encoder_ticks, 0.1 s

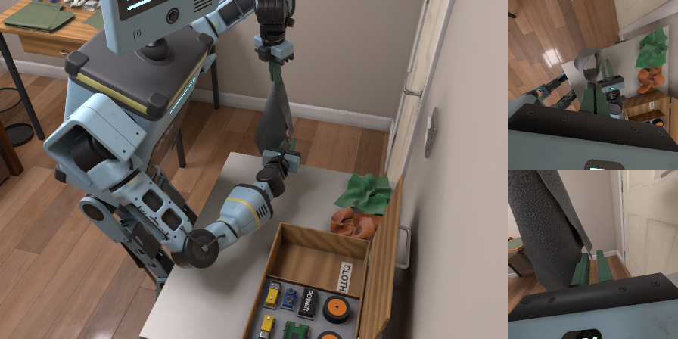R joints 65 12 -74 92 111 -18 -68, 406 197 130, 3 100 -7, 100 -3 0, 14. L joints 143 50 -89 127 116 -100 137, 352 205 354, 5 6 -100, 85 -53 1, 2. Torso joints 438. Base. Camera 643 -932 1096, -22 69 -69, 96 29 -2
2782,2189,1207,3093,3311,1840,1270,14,3670,2612,1037,3496,3369,912,3611,2,438,0,0,2048

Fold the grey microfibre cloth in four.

2782,2186,1208,3090,3311,1839,1269,14,3670,2612,1037,3496,3369,912,3612,0,438,0,0,2048
